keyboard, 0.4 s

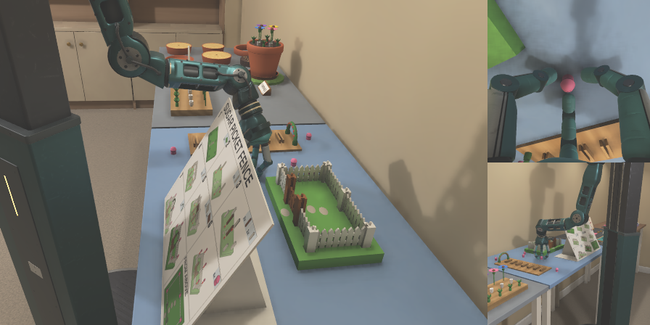R 48 540 879, 1 100 0, -72 1 70, 35, tips 0 -25 152, 23 13 152, -22 13 152. Base. Camera 559, 3 51 86, 100 -5 0

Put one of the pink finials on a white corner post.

> f2 x15 thumb 0 9 -2 index -9 -5 -3 middle 9 -6 -2
